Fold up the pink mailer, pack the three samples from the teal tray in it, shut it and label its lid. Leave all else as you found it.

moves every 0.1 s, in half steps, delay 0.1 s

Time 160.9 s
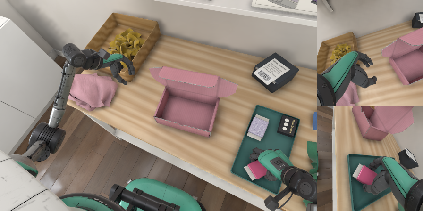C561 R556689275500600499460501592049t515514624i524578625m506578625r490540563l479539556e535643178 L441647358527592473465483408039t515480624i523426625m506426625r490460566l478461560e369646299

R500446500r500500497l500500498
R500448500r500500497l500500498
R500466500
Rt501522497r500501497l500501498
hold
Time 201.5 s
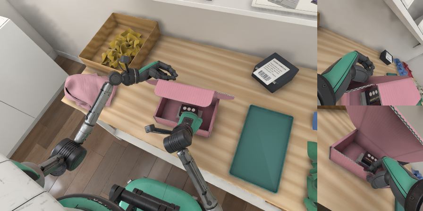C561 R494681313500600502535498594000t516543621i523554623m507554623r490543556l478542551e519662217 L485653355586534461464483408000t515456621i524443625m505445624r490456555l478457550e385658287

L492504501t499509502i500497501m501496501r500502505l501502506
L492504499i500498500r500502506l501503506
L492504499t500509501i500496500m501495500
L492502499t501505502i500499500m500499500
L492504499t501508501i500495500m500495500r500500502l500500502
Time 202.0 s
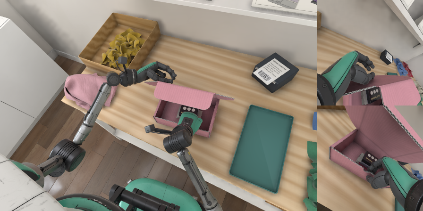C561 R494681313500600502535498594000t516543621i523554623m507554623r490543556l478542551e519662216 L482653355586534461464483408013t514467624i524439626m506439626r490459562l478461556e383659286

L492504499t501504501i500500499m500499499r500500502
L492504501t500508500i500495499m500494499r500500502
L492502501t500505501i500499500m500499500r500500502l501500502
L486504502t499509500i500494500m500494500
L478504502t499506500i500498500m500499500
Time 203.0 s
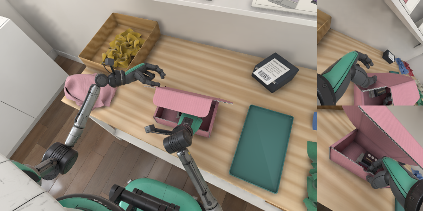C561 R494681313500600502535498594000t516542621i523554623m507554623r490543556l478542551e519662216 L467654356584536461464483408036t517480624i524429625m506429625r490460566l479461560e373658285

L429498516511516525500t497508500
L447498512508514521500t497507500
Lt497505500
Lt500496501
L502502502t501493501
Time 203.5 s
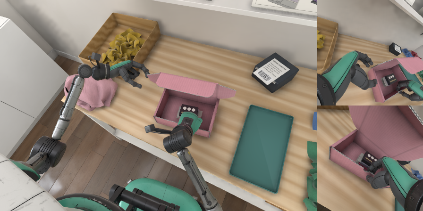C561 R494681313500600502535498594000t516543621i523554623m507554623r490543556l478542551e519662217 L454654358574551456458483411047t513488624i524426625m506425625r490460566l479461560e367654289

Lt502498500i500498500m500498500
L487498511503496492500t501498500
R500530498 L468492524508492479500m500499500
L461490532509490471500t500501500i500497500m500498500
L466492536510490467500m500498500
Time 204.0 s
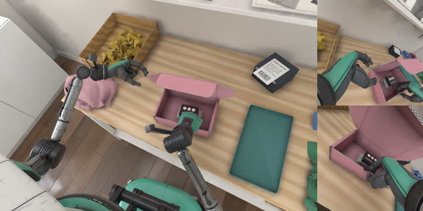C561 R494681313500600502535498594000t516543621i523554623m507554623r490543556l478542551e519662217 L450652360580545460460490409044t515483624i524424625m506424625r490460566l479461560e365656286

L490498541507492473500
L519504548
L546506555502498496500
L561512558
L562510537
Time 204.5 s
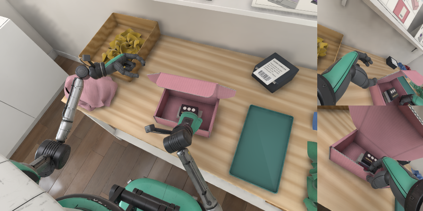C561 R494681313500600502535498594000t516543621i523554623m507554623r490543556l478542551e519662217 L453651372588534466463501407048t515485624i524422625m506422625r490460566l479461560e375655291

L555506506
R500530496 L540506482498498502500
L531506470
L518510464492500503500
L505512455489500505500
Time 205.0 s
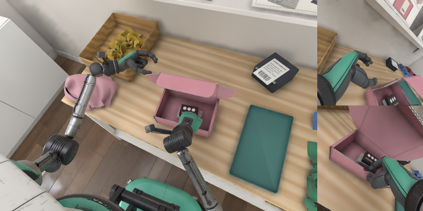C561 R494681313500600502535498594000t516543621i523554623m507554623r490543556l478542551e519662217 L464653370588534466464500407048t515485624i524422625m506422625r490460566l479461560e378656289

L501514452485500506500
L505516449483500506500
L519514452485500506500
L531512456487500505500t501502500
L542508463
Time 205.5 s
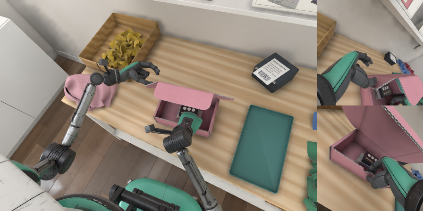C561 R494681313500600502535498594000t516542621i523554623m507554623r490543556l478542551e519662216 L466655357586534462465486407044t515481624i524422625m506422625r490460566l479461560e374660283

L553506470t500503501
L552506478t499502501i500501500m500501500
L543506487t498498500i499504500m500504499r500500499l500500499
L530502497t499489498i499508499m500508498r500500497l500500497
L524500499t500479495i499512498m500512497
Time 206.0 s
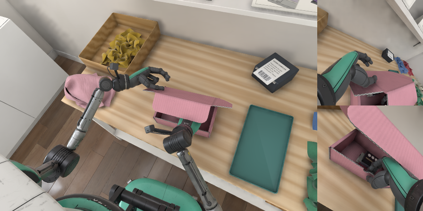C561 R494681313500600502535498594000t516542621i523554623m507554623r490543556l478542551e519662216 L476656351586534461465483408037t517476624i524424625m506424625r490460565l479461559e379660282

L520500500t501476493i499514498m500513497r500500497
L516500502500500500500t500482494i499512498m499511498r500500497l501499498
L513500505t499495499i500506499m500506500l501499498
L509500505t497521507i501494502m500494503r500500504l500501503
L509500505t498519507i501493502m501494503l500501504
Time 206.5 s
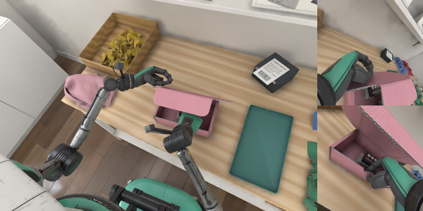C561 R494681313500600502535498594000t516542621i523554623m507554623r490543556l478542551e519662217 L480655351585534461464483408000t517452618i523440623m506439622r490460561l479460555e381660283

Lt498517506i501494502m500496503
L508502503t499504502i500502501m500503501
L509502505t499500500
L509500505t500497500i500505500m500505500
L507500505i500501500m500501500
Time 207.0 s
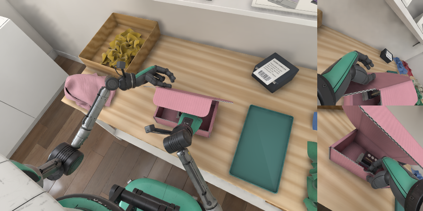C561 R494681313500600502535498594000t516542621i523554623m507554623r490543556l478542551e519662216 L481655352586534461464483408017t515468624i523436626m506437625r490460566l479461559e382660284

L508500503t501489497i500505498m500504498r500500499l500500499
L508500503t502475490i498512496m499511495r500500497l500500497
L509498505t503473488i498513495m499512494l501500497
L507500505t503473485i498514494m499513493r500500497
L507500505t503482490i498511496m500508496r500500497l501499498
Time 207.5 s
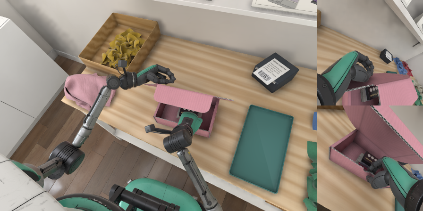C561 R494681313500600502535498594000t516542621i523554623m507554623r490543556l478542551e519662217 L483654352586534461464483408000t516450619i523443623m505446621r490460563l479461557e383659285

L504502504t502490495i499508497m500504499l501499498
Lt500499499i500504499m500500501r500500497l500500498
Lt499506502i501501500m500497502r500499497l500500498
Lt498511504i501498502m501495503l500500498
Lr500499498l500499498
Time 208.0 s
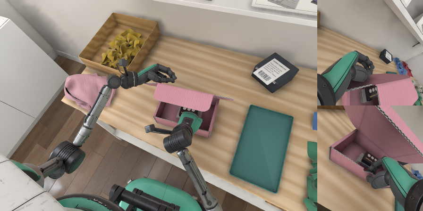C561 R494681313500600502535498594000t516542621i523554623m507554623r490543556l478542551e519662217 L483654352586534461464483408000t516452619i524443624m505446622r490460559l479460554e384659285

Lt499506502i500499500r500498499l500499499
Lt500497499i499503499m500502499
L496504502t501492497i499505498m500504498
L494504501t501492497r500500499
L492506499t500498500i499502499m500501500r500501502l500500501
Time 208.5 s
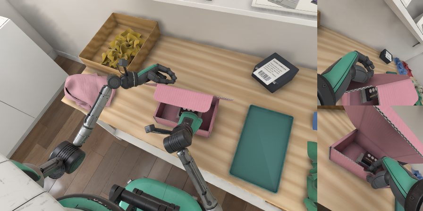C561 R494681313500600502535498594000t516542621i523554623m507554623r490543556l478542551e519662217 L483654352586534461464483408000t516454621i524444624m506445623r490458558l478459552e383659285

L492504499t500509503i500497501m500496502r500501505l500500503
L492504501t499514504i500494501m500494502r500501504l500501503
L492504501t499515503r500503504l501502506
L492506499t499515502i500494501m500494501r500502504
L492506499i500498500m500498500r500501503l501501503
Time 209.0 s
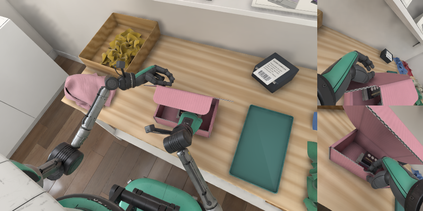C561 R494681313500600502535498594000t516542621i523554623m507554623r490543556l478542551e519662216 L480654351586534461464483408012t515466624i524439625m506439625r490460563l479461557e381660283

L492506501t499512500i500495500m500495500l500500501
L490504501t499508500i500498500m500498500r500499501
L482504504t498511499i500494500m500494500
L472504505t498507500i500497500m500497500
L457506511t498509500i500495500m500494500
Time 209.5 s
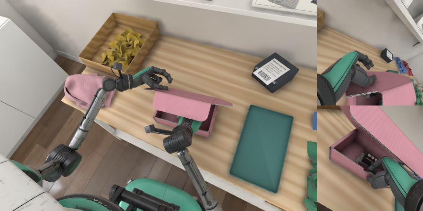C561 R494681313500600502535498594000t516542621i523554623m507554623r490543556l478542551e519662216 L477655351586534461465483408030t516478624i524433625m506433625r490460566l479461559e378660282

L443508514500502502500t498508500i500496500
L433506515503506510500t497509500i500496500m500496500
L431504516506510517500t496509500i500496500m500496500
L429502516509514523500
L437500515511516525500
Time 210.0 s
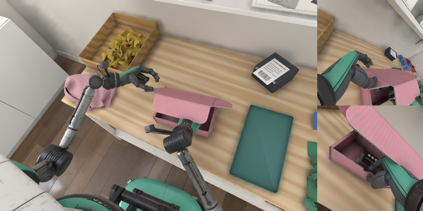C561 R494681313500600502535498594000t516542621i523554623m507554623r490543556l478542551e519662216 L461656354581542458462483409041t517483624i524427625m506427625r490460566l479461559e368657285

L461502510508512517500t495505500
hold
Lt501495500
Lt502494501
Lt502494501
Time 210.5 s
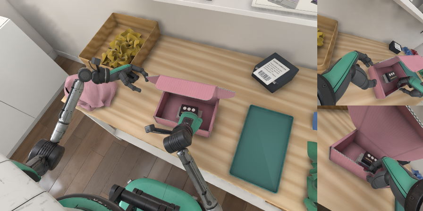C561 R494681313500600502535498594000t516543621i523554623m507554623r490543556l478542551e519662217 L453656355573551455458483411045t513486624i524426625m506425625r490460566l479461559e365655287

Lt501499500m500501500
L500500504506494497500t501496500i500502500m500502500
L498498504515484490500t501494499i500503500m500504499
L496498504521478486500t501497500m500503500
L497498506523476485500t501496499m500503499
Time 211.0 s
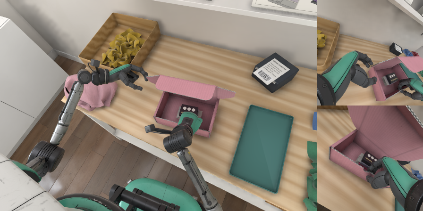C561 R494681313500600502535498594000t516542621i523554623m507554623r490543556l478542551e519662217 L453656356578551464463491407035t515478624i524428625m506428625r490460566l479461559e363658281

L499498506523476485500t501486497i499507498m500507498r500499498l500499498
L500498504520476484500t500499500i500502500m500502500r500500501l500499500
L504500504517480486500t499499501i500504500m500503501r500500501l500500501
L508500503511484493500t499502502m500502502
L516500502506488495500t500498501i500503501m500504501
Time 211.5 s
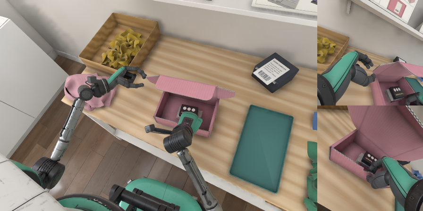C561 R494681313500600502535498594000t516543621i523554623m507554623r490543556l478542551e519662217 L453654357589545490483512402026t515474624i523432625m506433625r490460566l479461560e364663270

L522500500502492498500t500496500i500504500m500504500
L526502497500496500500t500495500i500504500m500505500
L526500497500496500500t500496499i500502499m500503499
L526502499500494498500t501486496i499506498m500507497r500500498l500500498
L526502499500494498500t500496500i500504500m500503500r499500500l501500500
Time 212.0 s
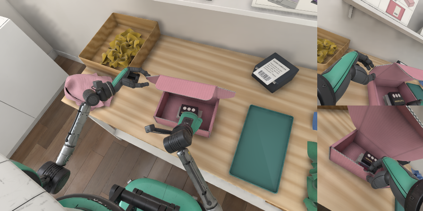C561 R494681313500600502535498594000t516542621i523554623m507554623r490543556l478542551e519662217 L458654356590543496489514402015t515468624i523437625m506439625r490460566l478461560e370665267

L520502498i501502501
Li501501501r500500501l500500501
Lt501493498i500503499m500505498r500500499l500500499
L502502504t500501500i500501500m500501500r501500500l500500499
Lt500497500i500504500m500505500r500500501l501500500
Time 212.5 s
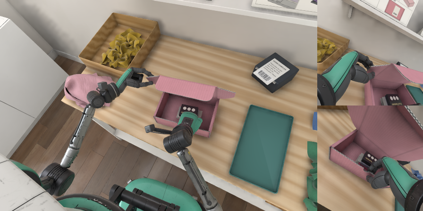C561 R494681313500600502535498594000t516542621i523554623m507554623r490543556l478542551e519662217 L461654356590543498491514401003t516461623i524442625m507443625r490460566l479461559e372666266

Lt499504501m500499501r500500501l500500501
Li500504500m500499500
Li500505500
Lt500501500
Lt501491497i499503498m499505498r500500499l500500499
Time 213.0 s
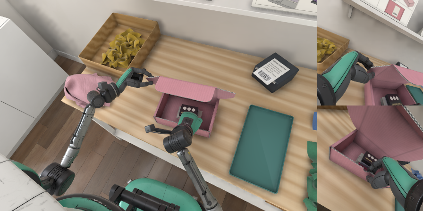C561 R494681313500600502535498594000t516542621i523554623m507554623r490543556l478542551e519662217 L462654356590543498491514401005t515465624i524447626m507443625r490460566l478461560e372666267

Lt503476491i497509496m499512495r500500497l501500497
Lt505465482i496514492m499518491
Lt505466481i496517491m499517490r500500497
Lm499518490r500500497l501500497
L502502498495492507500t506467482r500500497
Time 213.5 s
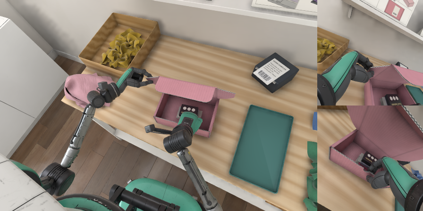C561 R494681313500600502535498594000t516543621i523554623m507554623r490543556l478542551e519662217 L462654356590543498491514401000t514459623i522449624m504446624r490460563l479461557e372666267

L505500491490480515500r500500497e521508486
L510500483490470517500r500500497l500500498e522508480
L513500474492464515500e521508474
L519502468493462511500m497518489r500499497l500499498e527510469
L525502467495462511500e533508470
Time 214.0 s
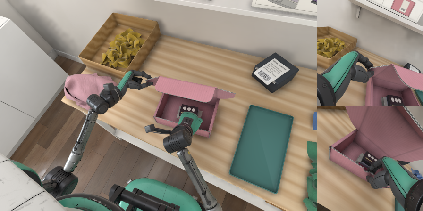C561 R494681313501600502535498594000t516542621i523554623m507554623r490543556l478542551e519662217 L462654353584553515513508401000t514459623i522449624m508446625r491460559l479461553e377668260

L531502468495462509500e538506482
L535500470495462509500t505469484i497517492m498517490l500499499e540502496
L526502481t502484494i499509497m500507496e510498515
L511502495502504502500t499499500i500501500m500499501l500500501e463492534
L496506504504520500500t498500499i500500499m500498500l500501501e434488539
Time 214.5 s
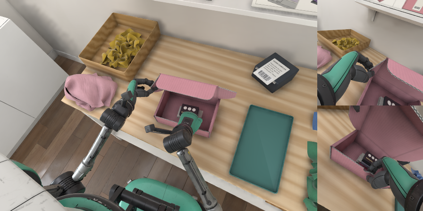C561 R494681313501600502536498593000t516543621i523554623m507554623r490543556l478542551e519662217 L466654347573558535539507408000t516461624i523446625m507448624r491459557l479459552e380668261

L489506507506526499500t498498499i499502499m500499500
L487504509506526497500t499498499i499502499m500499500
L487504511506526497500t499499499i500501499m500498500
R500530496 L483506510506524495500t500506500i500494500m500491501r500500502l501500501
L475508507503524494500t500508500i501491500m500490500r500501504l500500502
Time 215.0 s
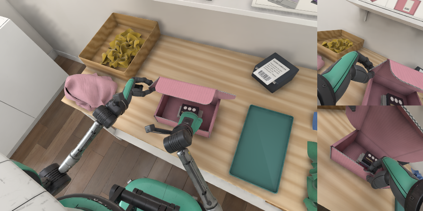C561 R494681313500600502536498593000t516543621i523554623m507554623r490543556l478542551e519662217 L463655348581555522519512402002t514462623i523445624m507445625r491459557l478460553e364664267

L468510501503526492500i501491500
L464508500503528490500t500505500i501492500r500502503
L468506505501528488500t500505501i500494501m500496501r500500502l500500502
L476504517499530488500i500497501r500500502
L487502526497528488500t500507501i500495501m500493501r500500502
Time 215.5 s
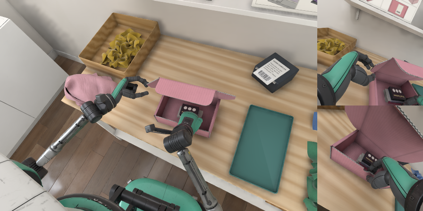C561 R494681313500600502536498593000t516543621i523554623m507554623r490543556l478542551e519662217 L455656348588547503497513401024t514472624i523432625m507434625r491461562l478460555e343651274

L493500529497520492500t501506500i500495500m500494500r500500502l500500502
L501498524497514494500
L504498522498512496500r499499502l501501503
L506498521496514496500
L504500522496514496500t500501500
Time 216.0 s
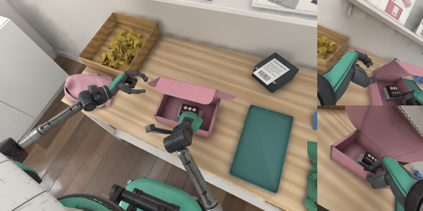C561 R494681313500600502536498593000t516543621i523554623m507554623r490543556l478542551e519662217 L454655353591541488481512402036t515478624i523427625m507427626r490460565l479461559e337635288

L497502528498510498500t500503500i500498500m500497500
L495502531498508498500e509478523
L503498528498512496500e518504514
L507494525497514494500
L507498523497514494500
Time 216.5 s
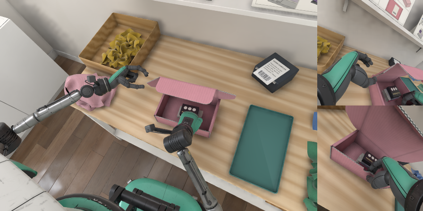C561 R494681313501600502536498593000t516543621i523554623m507554623r490543556l478542551e519662217 L454655359590537478472511405041t515481624i523425625m507425626r490460566l479461559e340630295

L503498526497512494500
L502500520498510496500
hold
hold
hold
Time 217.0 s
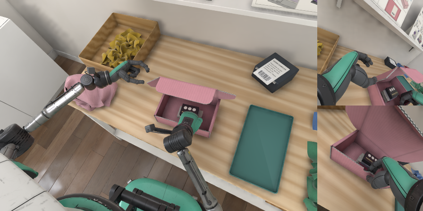C561 R494681313500600502536498593000t516543621i523554623m507554623r490543556l478542551e519662217 L454654363589534469464510407041t515481624i523425625m507424626r490460566l479461559e344635295

L502502504e505514493
Le512530485
Le520540480
L502500502e524542477
Le529546475
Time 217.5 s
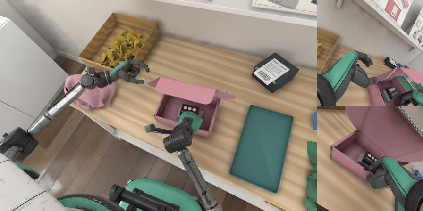C561 R494681313500600502536498593000t516543621i523554623m507554623r490543556l478542551e519662217 L454654363589534470464510407041t515481624i523425625m507424626r490460566l479461559e348642292

Le535546474
Le534540476
hold
hold
L500502504
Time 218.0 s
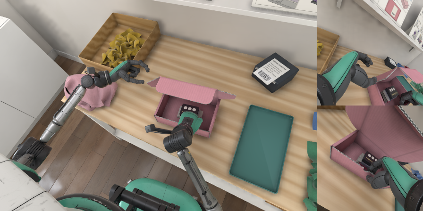C561 R494681313500600502536498593000t516543621i523554623m507554623r490543556l478542551e519662217 L455654363589534470464510407041t515481624i523425625m507424626r490460566l479461559e354650287

hold
hold
L502502502505490510500t500501500i500499500
L502500502512478519500t500502500i500498500m500499500
L502498500515474523500
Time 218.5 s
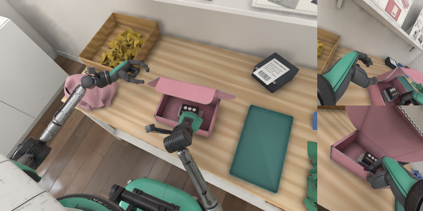C561 R494681313500600502536498593000t516543621i523554623m507554623r490543556l478542551e519662217 L454654363589539475468511406042t515482624i523425625m507424626r490460566l479461559e350647287

L504498500515474523500m500499500
L504498500515474523500t500501500
L504498502515474523500t500501500i500499500m500499500
L504498504515474523500
L504500504515474525500t500501500i500499500m500498500
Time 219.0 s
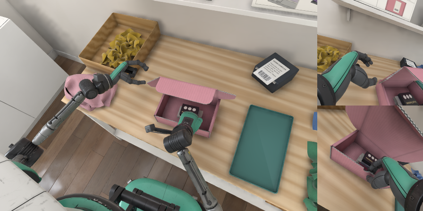C561 R494681313500600502536498593000t516543621i523554623m507554623r490543556l478542551e519662217 L455654363582558501487520403045t515483624i523423625m507423626r490460566l479461559e350650284

L504500504515472525500t500501500i500499500
L504500502515472525500t500502500i500499500
L506500501515474523500i500499500
L506502499515474523500i500499500
L508504499512476521500
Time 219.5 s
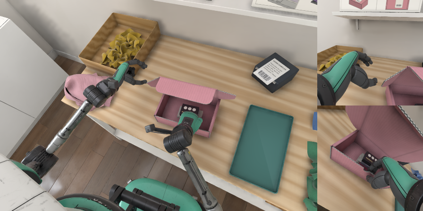C561 R494681313500600502536498593000t516543621i523554623m507554623r490543556l478542551e519662217 L455654364565571527505532405049t515485624i523422625m507421626r490460566l479461559e361658279

L512504497510482517500
L517504492505490510500
L521506486
L518508480
L513510474
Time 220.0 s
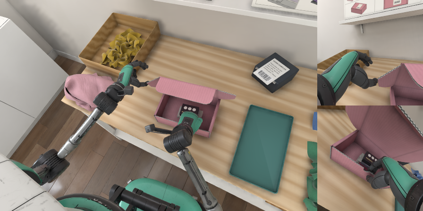C561 R494681313500600502536498593000t516543621i523554623m507554623r490543556l478542551e519662217 L457654362555574538512538408049t515485624i524421625m507421626r490460566l479461559e368661277

L515510474
L518510476
L520508478
L524508479
L526506481t502502501
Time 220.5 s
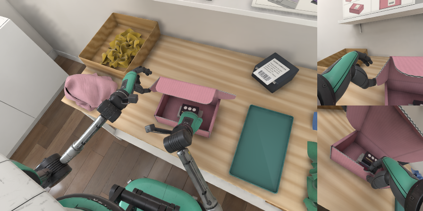C561 R494681313501600502536498593000t516543621i523554623m507554623r490543556l478542551e519662217 L461656355555574538512538408048t514485624i524421625m507421626r490460566l479461559e370663273

L524506483
L517504490e508502501
Lt503502500
hold
hold
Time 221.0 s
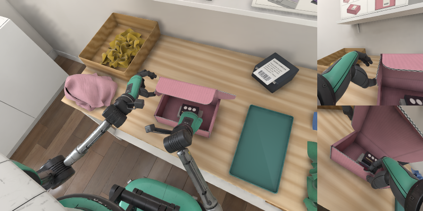C561 R494681313501600502536498593000t516543621i523554623m507554623r490543556l478542551e519662217 L465657352555575538511538408049t514485625i524421625m507421626r490460566l479461559e372664273

L508502503493508489500t503503500i500499500m499498500
L512502503486518479500t503504500i500498500
L513504505481522474500m500498500
L513504505481524474500t503505500i500498500m500498500
L513504505481524474500i500498500
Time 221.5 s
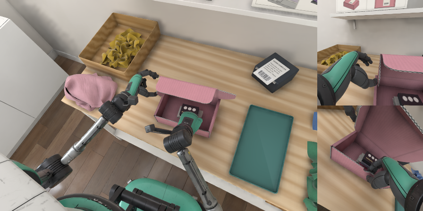C561 R494681313501600502536498593000t516543621i523554623m507554623r490543556l478542551e519662217 L467657351569569523505528404053t515487624i524420625m506419626r490460566l479461559e368662275

L515504504481524474500i500499500m500500499
L519504504481524474500t502502500
L521504504481524474500t501499500i500502500m500502500
L523506504481524476500t500494500m500502500e474470539
L523506506483524476500t500487499i500506500m500505500r500499498l500499498
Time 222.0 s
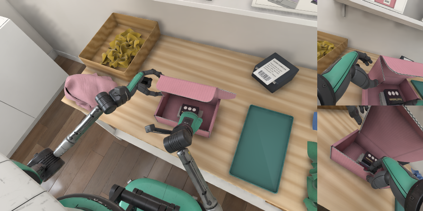C561 R494681313501600502536498593000t516543621i523554623m507554623r490543556l478542551e519662217 L472657351585552496488513402055t515489624i524419625m506420625r490460566l479461559e361657282

L521506506484522480500t501476497i499511499m500510498r500500497l500500497
L521506506486518483500t502475495i499513498m500512497l501500497
L522502502489514489500t502483497i499508499m500510498r500500497l501500498
L522500502491510493500t502485496i500510498m500513498r500500497l501499498
L520500500491510495500t501494499i500506499m500509499l500500498
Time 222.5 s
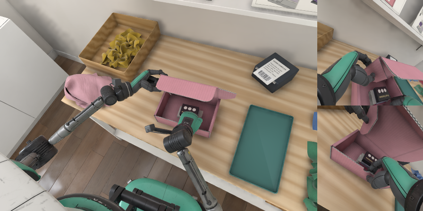C561 R494681313501600502536498593000t516543621i523554623m507554623r490543556l478542551e519662217 L477657351590538477473504404020t515465621i523432624m506429623r490460562l479461556e359650290

L520500502494508497500t501498500i500504500m500507500r500500497l500500498
L516502502494506499500t501502501i500500501l500500498
L514500500496504498500i500500501r500499497l500499498
L512500501t501504501i501499500m500501500l500499498
L510500501498502500500t502499500i500501500m500502500
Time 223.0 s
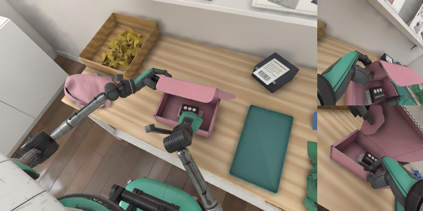C561 R494681313501600502536498593000t516543621i523554623m507554623r490543556l478542551e519662217 L480656351589534470468501405015t514465622i523436624m507435624r490460558l478460553e361649293

L510500503498502502500t502491498i500504499m499505499r500498499l500499499
L508500503t503482494i499508498m499509497
L508500503t504475489i499512496m499514495
L508500503498502500500
L509498505t503480491i499510497m500514495
